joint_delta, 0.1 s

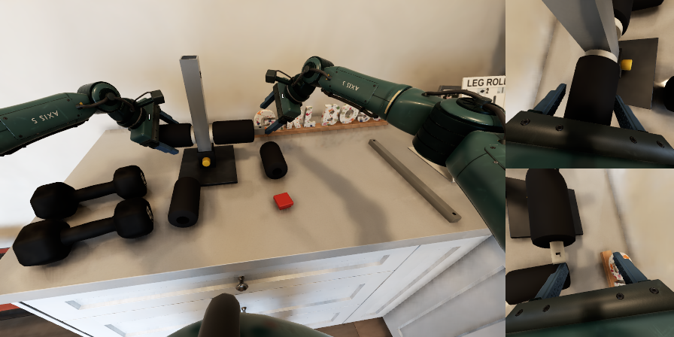R joints 91 24 -89 50 -72 55 -79, 711 -126 143, 44 50 -75, 86 1 51, 84. L joints 92 36 -95 67 -73 48 -72, 672 161 116, 45 -48 -76, -86 -1 -50, 84. Torso joints 418. Base. Head -7 40. Camera 114 -10 442, 76 -9 -64, -12 -99 0

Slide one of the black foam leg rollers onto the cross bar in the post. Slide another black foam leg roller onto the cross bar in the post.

R499527505506510518501478 L516524502529499513510500 B500500500
